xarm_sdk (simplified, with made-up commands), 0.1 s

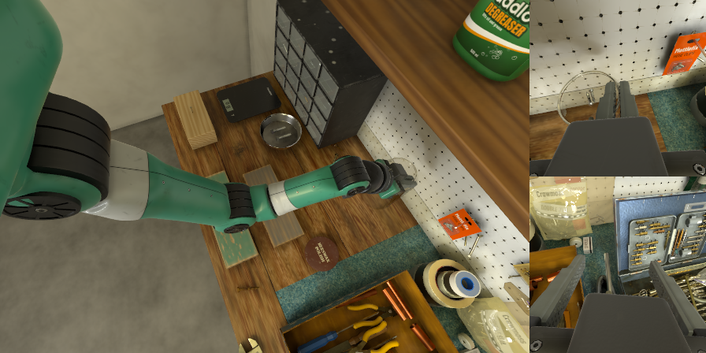R 535 -199 192, 84 0 -54, 0 -100 0, 80. L 584 293 205, 82 13 -55, 19 -98 4, 5. Base. Camera 205 61 781, 3 43 -90, 100 -7 0
right.set_servo_cartesian([534.9, -199.4, 192.3, 180.0, -57.4, 0.0])
right.set_gripper_position(850)
left.set_servo_cartesian([584.1, 292.7, 205.3, 175.4, -56.5, 14.8])
left.set_gripper_position(51)
base.move(0.0, 0.0, 0.0)

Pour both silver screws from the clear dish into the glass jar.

right.set_servo_cartesian([534.5, -199.6, 192.2, 180.0, -57.3, 0.0])
left.set_servo_cartesian([598.4, 299.6, 218.8, 152.2, -54.7, 42.1])
left.set_gripper_position(61)
base.move(-0.1, -0.1, 0.0)
